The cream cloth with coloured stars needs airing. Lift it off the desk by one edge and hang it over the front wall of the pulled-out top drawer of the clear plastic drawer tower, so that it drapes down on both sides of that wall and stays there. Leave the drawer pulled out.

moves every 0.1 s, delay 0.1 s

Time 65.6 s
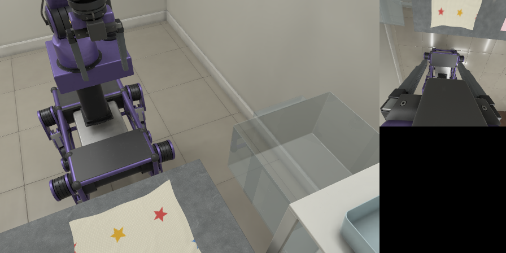C547 R452610391500600499409500458080e408533467

hold
R500502498500498500500
R501506494500494500500
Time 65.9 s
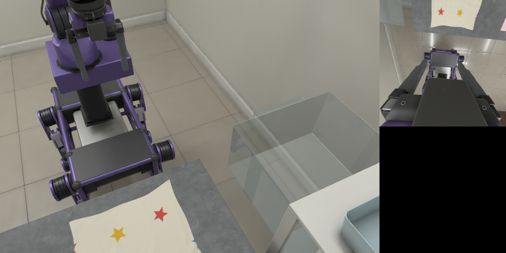C547 R452610391500600499410500457080e409533466

R502512487500488500500
R502518482500484500500
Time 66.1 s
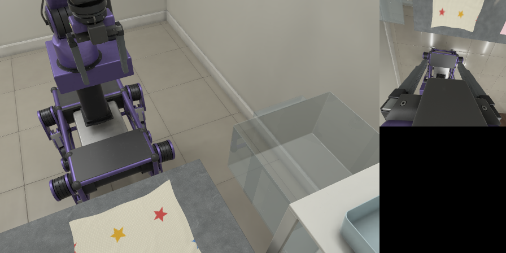C547 R453612388500600499414500449080e410533464

R502524477500482500500
R503527473500481500500
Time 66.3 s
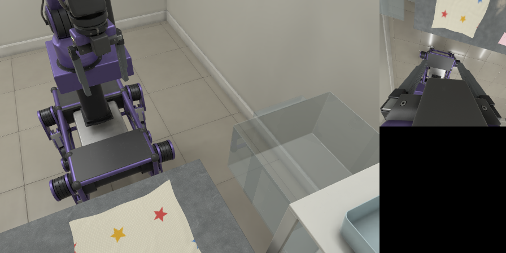C547 R453618383500600500422500438080e412534459

R503530471500481500500
R503532473500481500500
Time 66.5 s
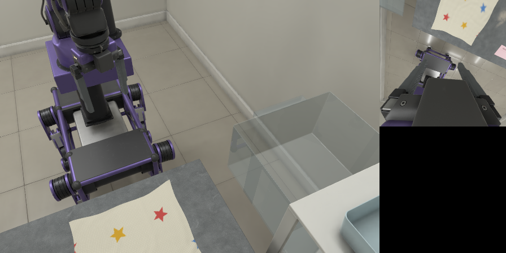C547 R454624377500600500432500427080e415537452

R503533474499481500500
R504534475499481499500
